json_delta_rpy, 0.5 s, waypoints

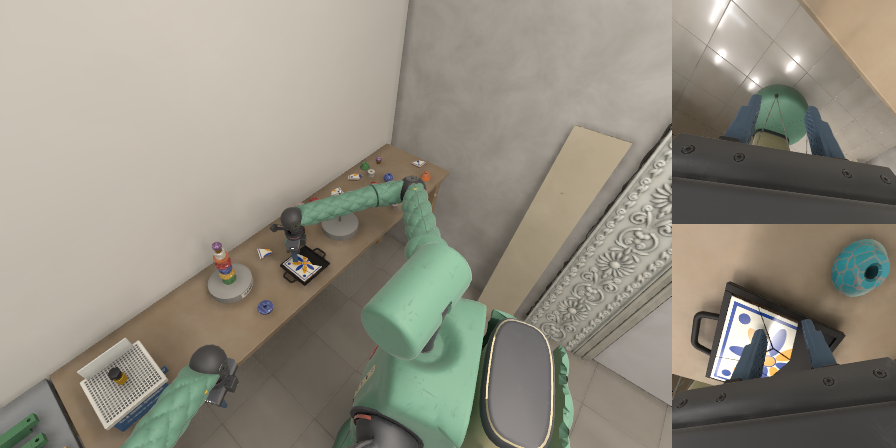R 613 -398 40, 1 0 -100, 34 -94 0, 42. L 518 172 96, 0 0 -100, 18 -98 0, 52. Base. Camera 88 359 1139, 29 -64 -71, -91 -41 -1

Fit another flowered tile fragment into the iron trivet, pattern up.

{"right": {"position": {"x": -0.1, "y": -1.9, "z": 11.9}, "rotation": {"roll": 0.0, "pitch": -0.1, "yaw": 0.0}, "grip": 0.38}, "left": {"position": {"x": 0.1, "y": -0.5, "z": -0.4}, "rotation": {"roll": 0.3, "pitch": 0.0, "yaw": 0.1}}, "base": {"forward": -0.2, "left": -0.2, "turn_left": 0.0}}
